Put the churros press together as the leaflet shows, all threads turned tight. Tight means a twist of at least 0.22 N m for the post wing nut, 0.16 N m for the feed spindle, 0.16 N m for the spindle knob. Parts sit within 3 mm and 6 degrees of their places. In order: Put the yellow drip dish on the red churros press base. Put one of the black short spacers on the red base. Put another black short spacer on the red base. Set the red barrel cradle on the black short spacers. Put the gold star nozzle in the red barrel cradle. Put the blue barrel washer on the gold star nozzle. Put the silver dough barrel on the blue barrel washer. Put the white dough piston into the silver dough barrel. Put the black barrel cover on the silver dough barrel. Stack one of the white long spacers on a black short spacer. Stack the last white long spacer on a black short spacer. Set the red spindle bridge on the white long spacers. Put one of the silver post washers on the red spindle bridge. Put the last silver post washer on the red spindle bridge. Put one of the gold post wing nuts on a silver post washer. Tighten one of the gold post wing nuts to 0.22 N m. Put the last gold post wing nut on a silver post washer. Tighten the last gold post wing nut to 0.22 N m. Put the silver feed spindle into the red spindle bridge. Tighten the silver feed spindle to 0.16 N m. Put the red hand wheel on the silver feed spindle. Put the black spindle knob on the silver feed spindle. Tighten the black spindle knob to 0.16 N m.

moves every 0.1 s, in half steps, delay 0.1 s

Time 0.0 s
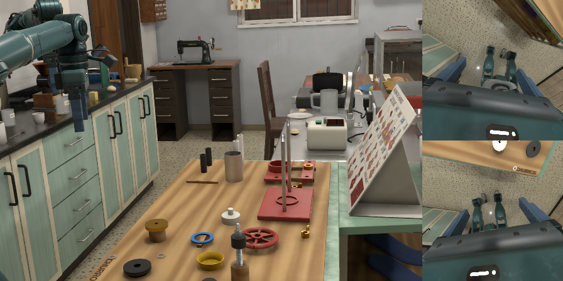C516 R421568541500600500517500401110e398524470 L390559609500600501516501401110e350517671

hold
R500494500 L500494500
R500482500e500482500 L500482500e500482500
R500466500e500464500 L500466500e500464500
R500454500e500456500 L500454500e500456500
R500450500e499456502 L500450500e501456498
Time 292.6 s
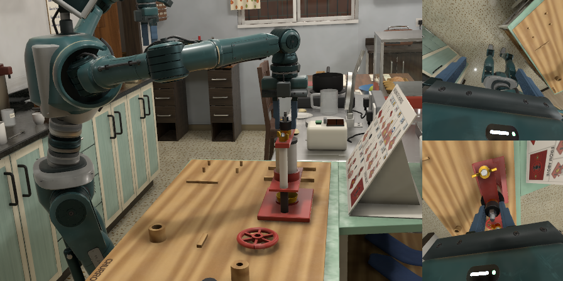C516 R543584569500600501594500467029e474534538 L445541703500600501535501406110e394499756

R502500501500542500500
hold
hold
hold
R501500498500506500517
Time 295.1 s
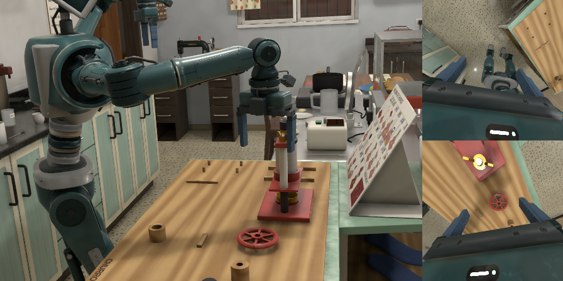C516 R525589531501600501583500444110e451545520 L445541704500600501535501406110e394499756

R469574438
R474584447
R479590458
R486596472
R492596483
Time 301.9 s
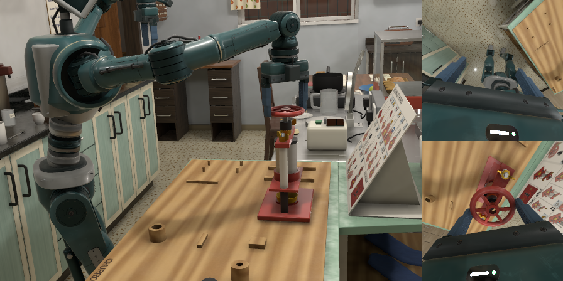C516 R543575570500600500590500543094e475535539 L445541704500600501535501406110e394499756

R500508500
hold
hold
hold
R500508500
R500516500
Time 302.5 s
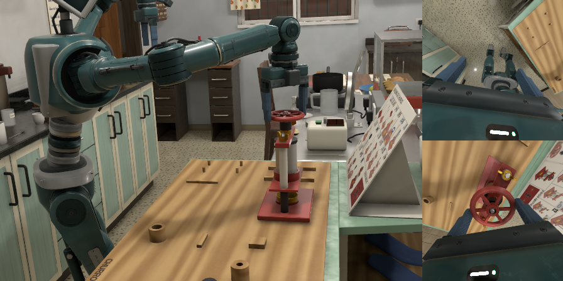C516 R543577570500600500590500543094e475536539 L445541704500600501535501406110e394499756

hold
R500504500
hold
hold
R500502500500498500516
hold
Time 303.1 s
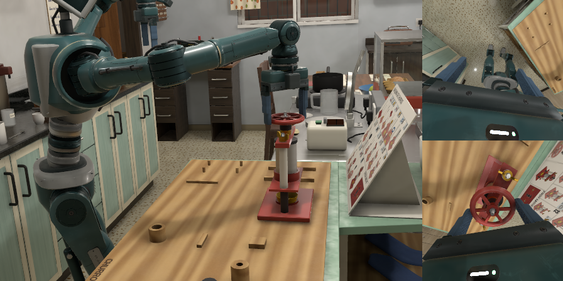C516 R543579570500600500590500543094e475537539 L445541704500600501535501406110e394499756

hold
hold
hold
hold
R500474500
R500446500
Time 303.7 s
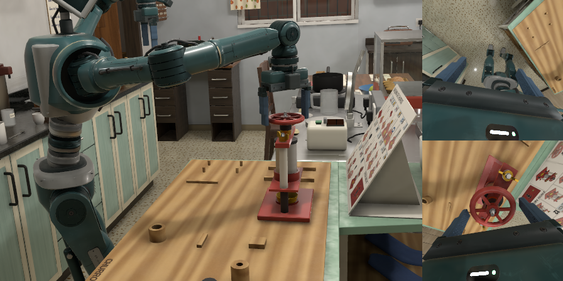C516 R543579569500600500590500544110e475536539 L445541704500600501535501406110e394499756

R499426497500492500500e503468512
R492420488500484500460
R476454456500478500460
R461502426500476500460
R454530412502476501460
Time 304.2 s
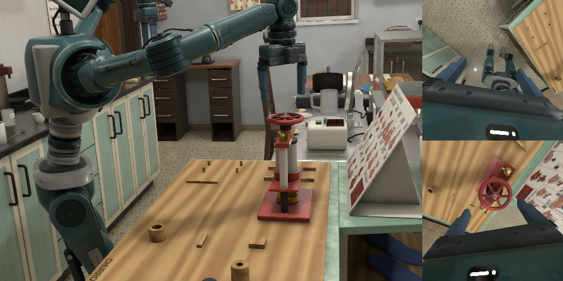C516 R539564563500600500583500555093e471533535 L445541704500600500535501406110e394499756

R450538410500478500465
R450542412499478502500
R453542413499478502500
R454542412500480500500
R452540411500480500500
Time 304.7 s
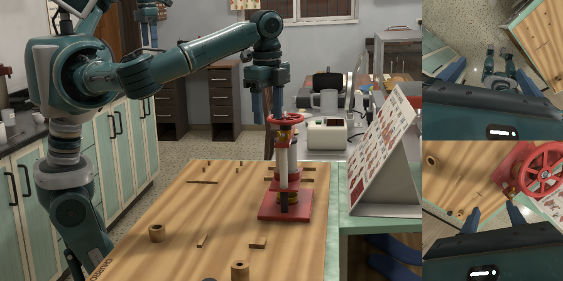C516 R527574538500600500570500572054e455542522 L445541704500600501535501406110e394499756

R451540413500480500500
R451540413500478500500
R453540413500478500500
R453540413500480500500
R453540413498480499500
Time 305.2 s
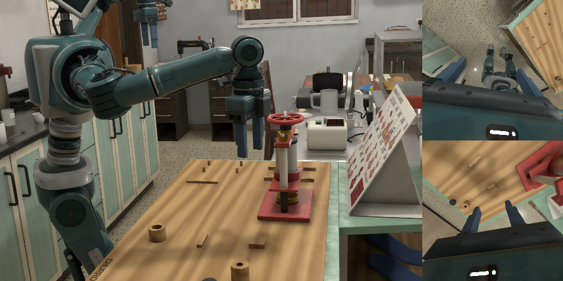C516 R514585514500600501554499584054e440549516 L445541704500600501535501406110e394499756

R451540413498478499500
R452540411499478502500e465516495
R452542411499478502500e473518497
R453542413500478500500
R454544416498480499500
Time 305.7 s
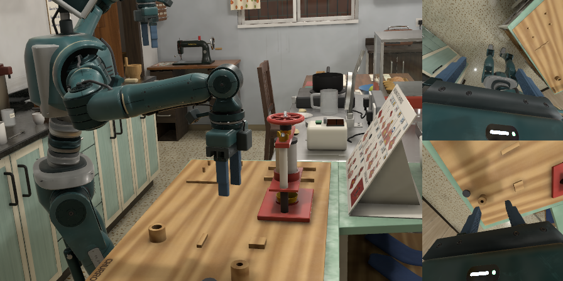C516 R502597490500600501536499593054e431553514 L445541704500600501535501406110e394499756

R458554422498478499500
R462570433500476500500
R472584450500476500500
R482590466498476499500e513508501
R491576481498482499500e511512505
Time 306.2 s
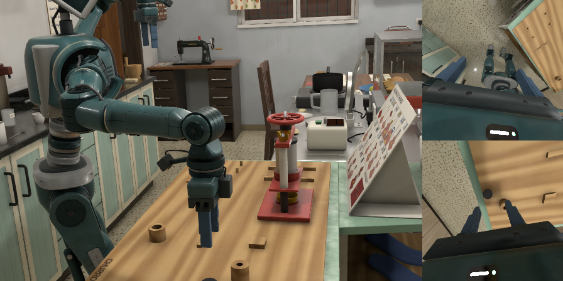C516 R492616472500600501515499599054e431554514 L445541704500600501535501406110e394499756

R498554495498488499500
R502528501
R502508501500498500500
R500500500
hold
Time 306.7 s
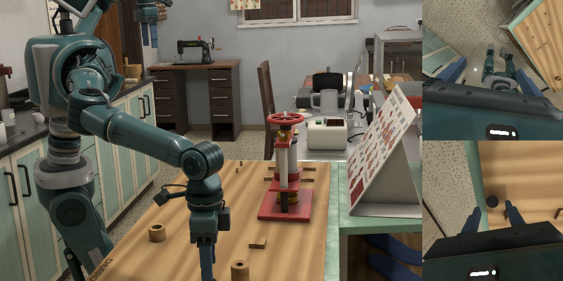C516 R492626470500600500507500600054e433555514 L445541704500600501535501406110e394499756

hold
hold
R500514500
R498528499501500498500
R500532500
R500528500
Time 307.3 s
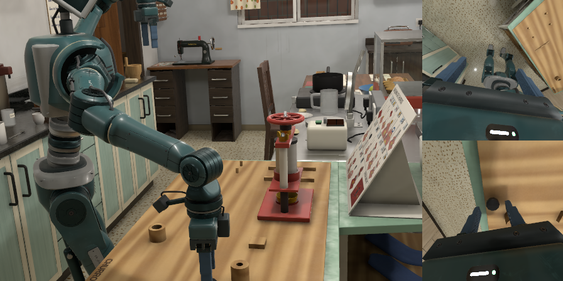C516 R492630470501600501508499600054e434555515 L445541704500600501535501406110e394499756

R502522501
R500516500
R500508500
hold
hold
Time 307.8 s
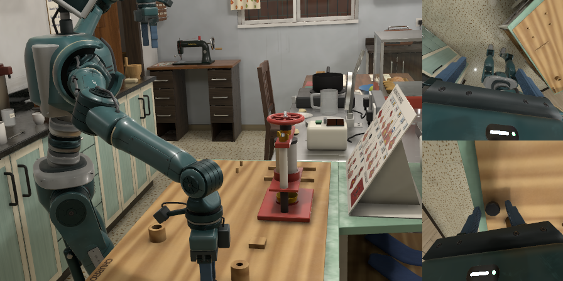C516 R492634470501600501507499600054e436555515 L445541704500600501535501406110e394499756

R500500500500500500465
hold
hold
hold
hold
hold
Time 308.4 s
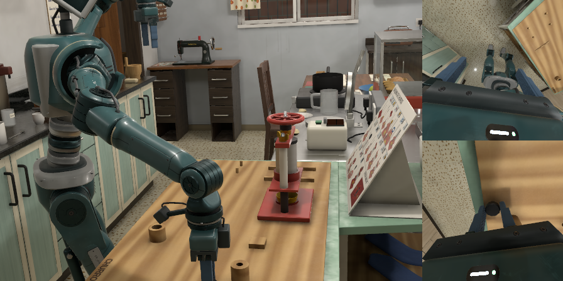C516 R492634470501600501507499600030e436555515 L445541704500600501535501406110e394499756

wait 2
R500478500500496500500
R499452502500490500500
R499432502500472500500
R505424509500452500500e477500496
R518428532499436502500e481504498
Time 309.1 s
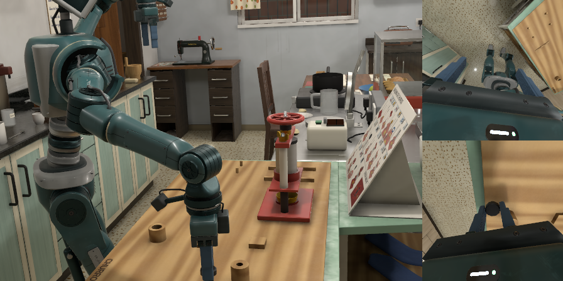C516 R492623470501600500492500600030e431555514 L445541704500600501535501406110e394499756

R533434559499426502500
R541442575500424500500
R546448584502424501500
R545452586502426501500
R547452587502426501500
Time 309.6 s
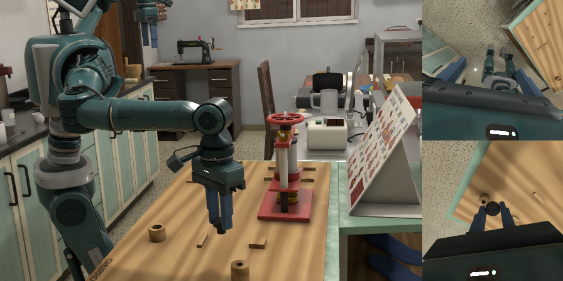C516 R500607486501600500435501576030e429553513 L445541704499600501535501406110e394499756

R548452585500426500500e529492504
R548452585500428500500e539494506
R547450587502426501500
R547450587502426501500
R546452584500428500500
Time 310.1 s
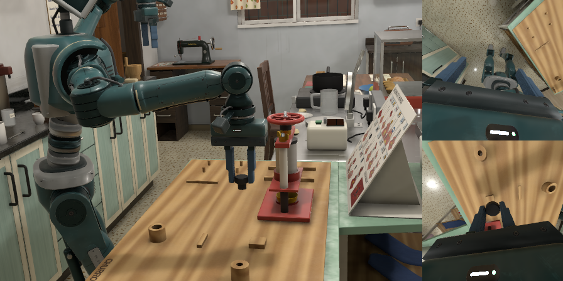C516 R513593512501600500400500510030e440549516 L445541704500600501535501406110e394499756

R547452587500426500500
R546452584500426500500
R548452585500426500500
R546452584502428501500
R545452586502428501500
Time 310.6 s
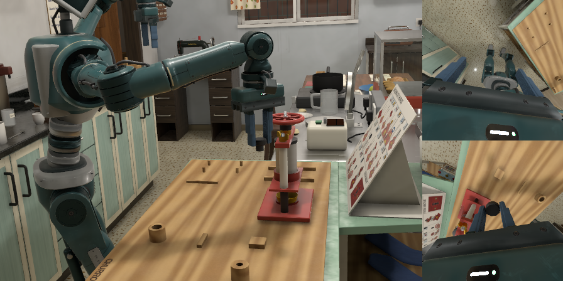C516 R525579536500600500418500443030e455542522 L445541704500600501535501406110e394499756

R548450585500426500500
R548450585500426500500e560462547
R548450585501426498500e556456551
R546454584501426498500e554462555
R538470572500432500500
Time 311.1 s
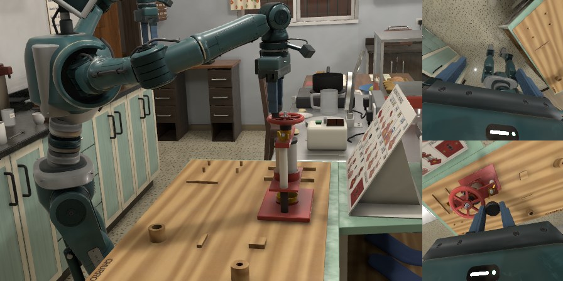C516 R537566559500600501474501403030e471532536 L445541704500600501535501406110e394499756

R530490555500436500500
R517510530500454500500
R508522512500470500500
R501518503501486498500
hold
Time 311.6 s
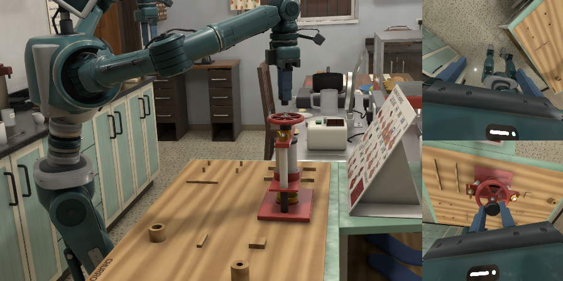C516 R543566570500600500518501402030e476532541 L445541704500600501535501406110e394499756

R498500499500500500500
hold
hold
R503508499498500499500
R503516499
R501516498
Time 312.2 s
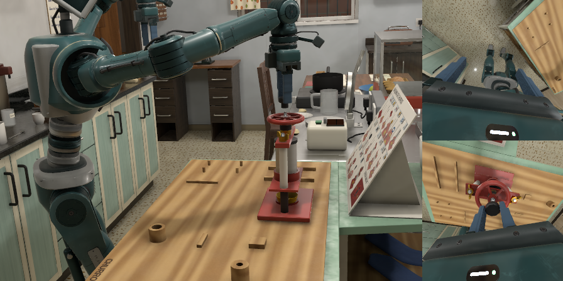C516 R543567569500600500519500402030e476532541 L445541704500600501535501406110e394499756

R501514498
R500512500
R500512500
hold
hold
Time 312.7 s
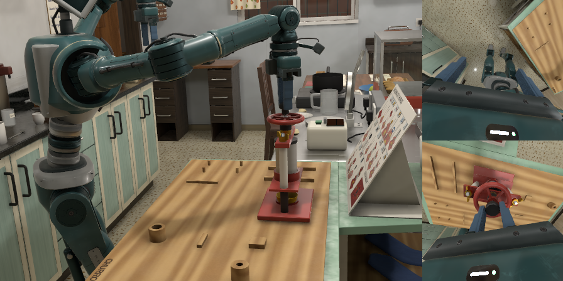C516 R543571569500600500519500402030e476534540 L445541704500600501535501406110e394499756

R501504498500544500500
R501504498500590500500
R501504498500606500500
R501504498500608500500e498494499
R501504498500612500500
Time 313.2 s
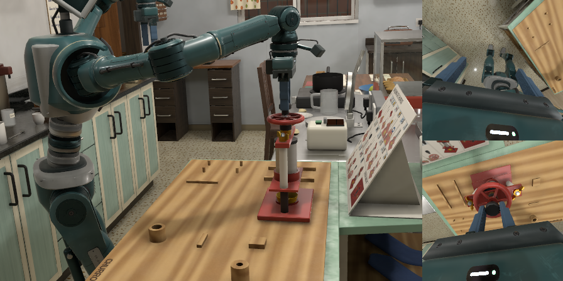C516 R543571569500600500468500405030e476534540 L445541704500600501535501406110e394499756

R500504500500610500500
R500504500500608500500
R500502500500608500500
R500502500500610500500
R500502500500610500500
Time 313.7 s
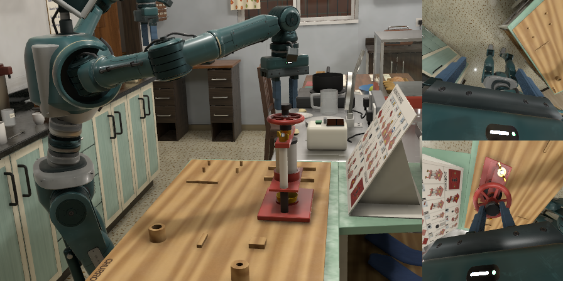C516 R543571569500600500401500489030e475533540 L445541704500600501535501406110e394499756

R500502500500608500500e498494499
R500502500498608499500
R500502500498606499500
R500502500500608500500
R500502500500610500500
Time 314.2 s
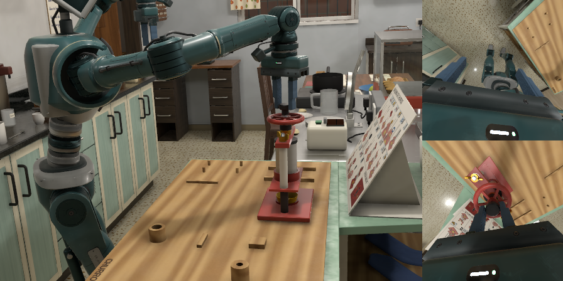C516 R542571569500600501438500579030e475533540 L445541704500600501535501406110e394499756

R502502501498608499500
R502502501498608499500e497492501
R502502501500608500500
R503502499500608500500
R503502499498608499500
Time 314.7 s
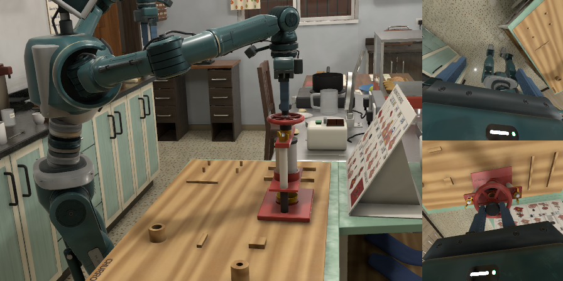C516 R542571569500600501535499594030e475532540 L445541704500600501535501406110e394499756

R503502499498610499500
R503502499500610500500
R503502499498608499500
R501502498498608499500e498494499
R501502498500608500500
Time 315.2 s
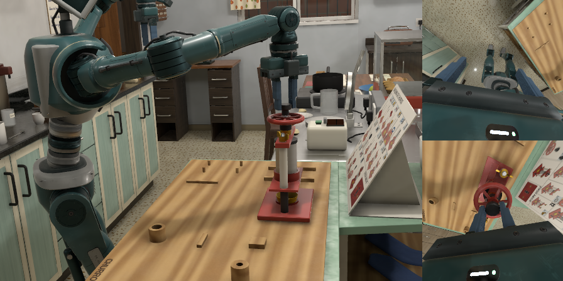C516 R543571569500600500598500519030e475532540 L445541704500600501535501406110e394499756

R503502499500608500500
R503502499498608499500
R501502498500600500500
R501502498500564500500
hold
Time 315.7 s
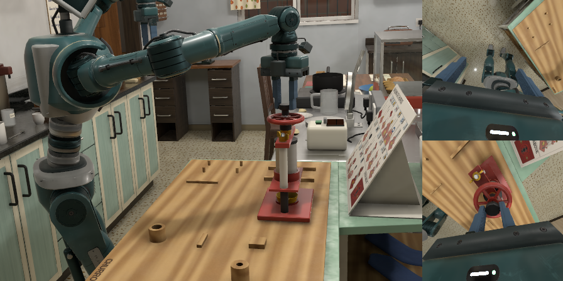C516 R543571569500600500577500436030e475532540 L445541704500600501535501406110e394499756

hold
hold
R501502498500500500513
hold
hold
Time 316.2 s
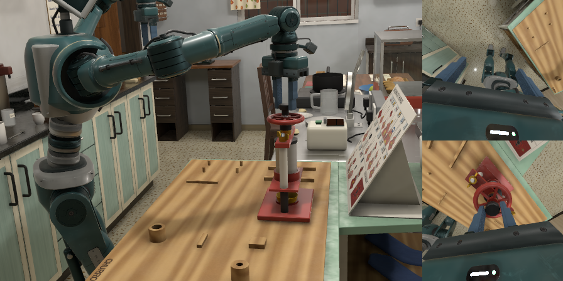C516 R543571569500600500570500428042e475532540 L445541704500600501535501406110e394499756

hold
R499498502500476500500e499490502
R501498503500432500500
R500500500500402500500
R500502500500394500500
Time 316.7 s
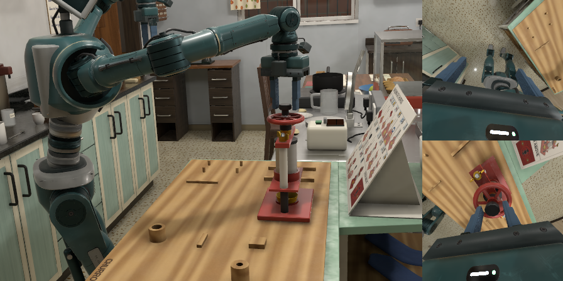C516 R543571569500600500593500464043e475531540 L445541704500600501535501406110e394499756

R500500500500392500500
R500500500500394500500
R500500500500394500500
R500500500500394500500
R500500500500392500500e498496499
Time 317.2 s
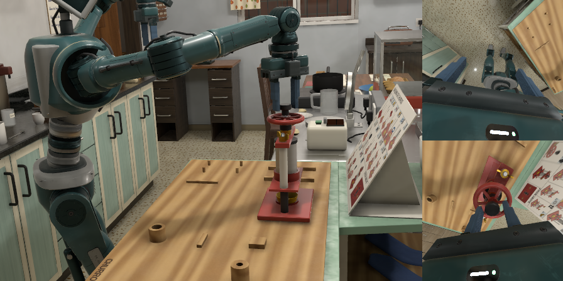C516 R543571569500600500580500560043e475533540 L445541704500600501535501406110e394499756

R500500500500392500500
R500498500500392500500
R500500500500392500500
R500500500500392500500
R500502500500392500500
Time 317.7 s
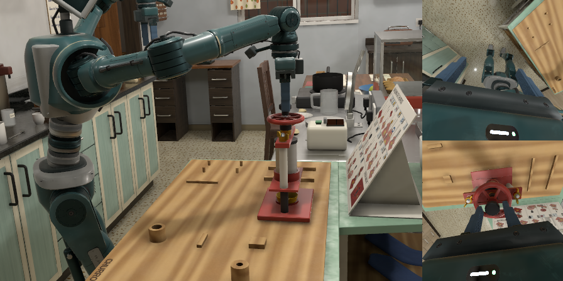C516 R543571569500600500490500600043e475533540 L445541704500600501535501406110e394499756

R500500500500394500500
R500500500500394500500e498496499
R500500500500392500500
R500498500500392500500
R500500500500392500500
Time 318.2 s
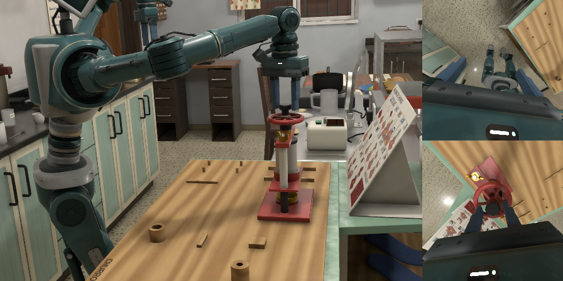C516 R543571569500600500410500545043e475533540 L445541704500600501535501406110e394499756

R500500500500392500500
R498500499499392502500
R500500500499392502500
R500502500500392500500e500496500
R500500500500394500500
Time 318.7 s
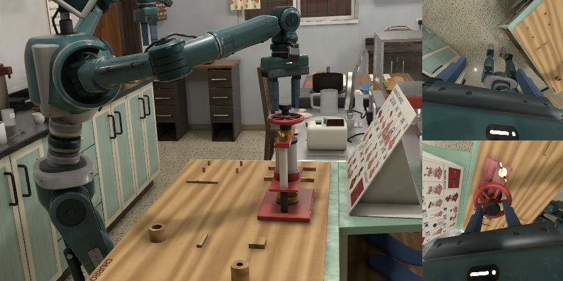C516 R543571569500600500410500456043e476534540 L445541704500600501535501406110e394499756

R500498500500394500500
R500500500500390500500
R500502500500392500500
R500502500499394502500
R500500500499418502500
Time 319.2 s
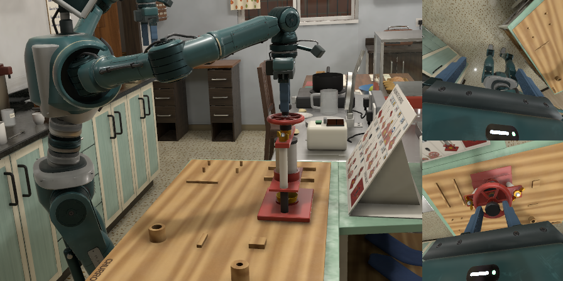C516 R543571569500600500500500400043e476534540 L445541704500600501535501406110e394499756

R500498500500460500500
R500500500
hold
R500500500500500500476
hold
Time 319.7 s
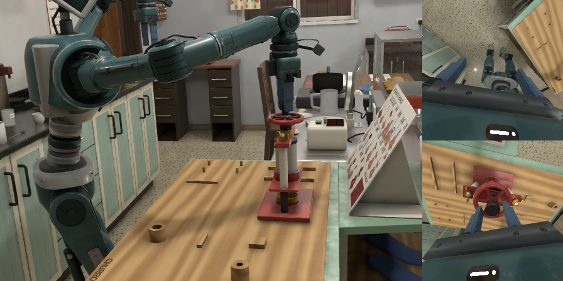C516 R543571569500600500518500402039e476534540 L445541704500600501535501406110e394499756

hold
hold
hold
hold
R500500500500524500500e496494498
R500500500500568500500
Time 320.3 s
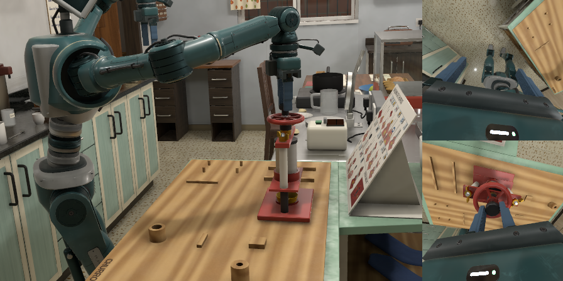C516 R543571569500600500511500401030e475534540 L445541704500600501535501406110e394499756

R500500500500598500500
R500500500500606500500
R500500500501606498500
R500500500501608498500e498494499
R500500500500608500500
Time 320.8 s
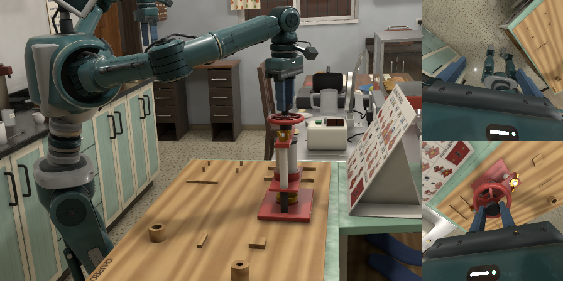C516 R543571569500600500424500435030e475533540 L445541704499600501535501406110e394499756

R500500500501608498500
R500500500501608498500
R502500501498608499500
R502500501498608499500
R502500501499608497500e498492499
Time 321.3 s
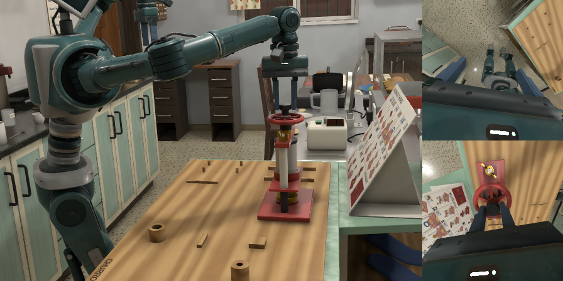C516 R542571569499600500405499531030e476533540 L445541704500600501535501406110e394499756

R502500501499608497500
R502500501499608497500
R503500499498606499500
R503500499498608499500
R503500499499608497500
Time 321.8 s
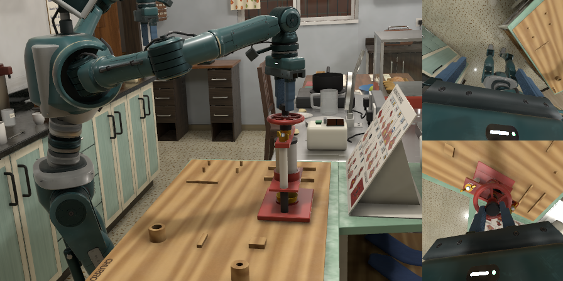C516 R542571569500600501476499597030e475533540 L445541704500600501535501406110e394499756

R503500499498608499500
R503500499498606499500e500496500
R503500499498608499500
R503500499498610499500
R503500499498608499500
